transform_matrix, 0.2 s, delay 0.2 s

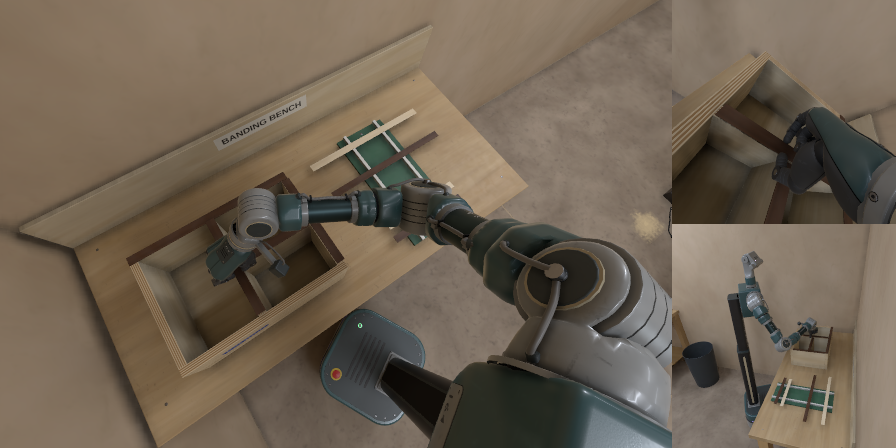R 502 -41 941, -1 0 -100, 46 89 0, 7, tips 17 31 106, 18 62 108, 7 44 66, -10 41 60, -21 41 54. Base. Camera 275 -32 1645, 12 -30 -95, -88 -48 4
matrix: -0.888 0.460 -0.009 0.502 0.460 0.888 0.003 -0.041 0.009 -0.002 -1.000 0.941; gripper: 0.007; thumb: 0.017 0.031 0.106; index: 0.018 0.062 0.108; middle: 0.007 0.044 0.066; ring: -0.010 0.041 0.060; little: -0.021 0.041 0.054
base: 0.000 0.000 0.000

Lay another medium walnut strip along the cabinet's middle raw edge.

matrix: -0.892 0.452 -0.010 0.501 0.452 0.892 0.003 -0.041 0.010 -0.002 -1.000 0.937; gripper: 0.004; thumb: 0.017 0.032 0.105; index: 0.018 0.060 0.107; middle: 0.007 0.044 0.067; little: -0.021 0.040 0.055
